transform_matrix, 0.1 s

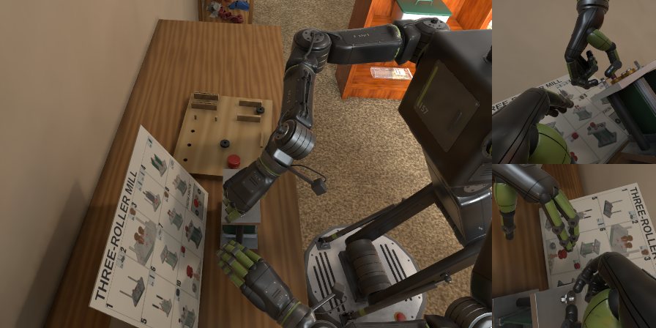R 574 98 154, 17 -24 -95, 80 61 -1, 8, tips 17 30 107, 18 61 107, 6 44 68, -10 42 60, -22 41 54. L 581 207 107, 44 -67 -60, -42 43 -80, 96, tips 15 12 123, 21 -106 124, 4 -106 125, -13 -107 122, -28 -104 102. Base. Camera 667 555 839, -14 -65 -74, -99 16 5
right matrix: -0.580 0.796 0.175 0.574 0.758 0.606 -0.241 0.098 -0.297 -0.007 -0.955 0.154; gripper: 0.008; thumb: 0.017 0.030 0.107; index: 0.018 0.061 0.107; middle: 0.006 0.044 0.068; ring: -0.010 0.042 0.060; little: -0.022 0.041 0.054
left matrix: -0.796 -0.418 0.438 0.581 -0.599 0.434 -0.673 0.207 0.091 -0.798 -0.596 0.107; gripper: 0.096; thumb: 0.015 0.012 0.123; index: 0.021 -0.106 0.124; middle: 0.004 -0.106 0.125; ring: -0.013 -0.107 0.122; little: -0.028 -0.104 0.102
base: 0.000 0.000 0.000

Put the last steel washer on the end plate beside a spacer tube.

right matrix: -0.580 0.796 0.175 0.574 0.758 0.606 -0.241 0.098 -0.298 -0.007 -0.955 0.151; gripper: 0.004; thumb: 0.017 0.033 0.105; index: 0.018 0.058 0.106; middle: 0.006 0.044 0.067; little: -0.021 0.041 0.054
left matrix: -0.796 -0.418 0.438 0.581 -0.599 0.435 -0.673 0.207 0.090 -0.798 -0.596 0.107
